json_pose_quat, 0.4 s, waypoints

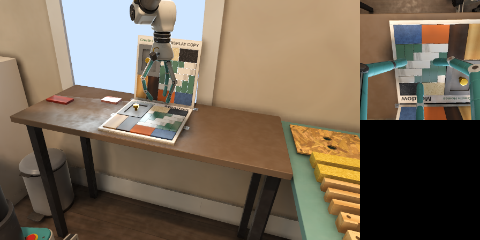R 311 -543 132, 1 0 -100, 73 68 1, 60, tips 0 -36 199, 31 18 199, -32 18 200. Base. Camera -523 -582 477, 88 -4 -47, -2 -100 5
{"arm": {"position": [0.311, -0.543, 0.132], "rotation": [0.003, 0.400, 0.917, 0.002], "gripper": 0.060, "thumb": [0.000, -0.036, 0.199], "index": [0.031, 0.018, 0.199], "middle": [-0.032, 0.018, 0.200]}, "base": [0.000, 0.000, 0.000]}

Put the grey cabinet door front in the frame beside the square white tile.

{"arm": {"position": [0.271, -0.580, 0.132], "rotation": [0.002, 0.400, 0.917, 0.001], "middle": [-0.032, 0.019, 0.200]}}
